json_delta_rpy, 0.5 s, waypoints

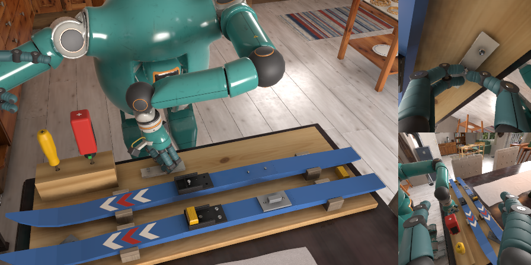R 430 -299 377, 32 89 -33, 94 -35 -3, 126, tips 0 -75 146, 12 74 147, -12 74 147. L 397 -46 31, 6 17 -98, -86 -49 -14, 2, tips 0 11 129, 12 -9 131, -12 -7 130. Base. Camera 1081 -134 740, -73 20 -65, 26 96 -1

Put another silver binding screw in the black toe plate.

{"right": {"position": {"x": -0.1, "y": 0.0, "z": 0.0}}, "left": {"position": {"x": 22.4, "y": 22.9, "z": 37.4}, "grip": 0.00, "thumb": {"thumb_x": 0.0, "thumb_y": -1.2, "thumb_z": -0.9}, "index": {"index_x": 0.0, "index_y": 1.7, "index_z": -0.6}, "middle": {"middle_x": 0.0, "middle_y": 0.1, "middle_z": -0.1}}}
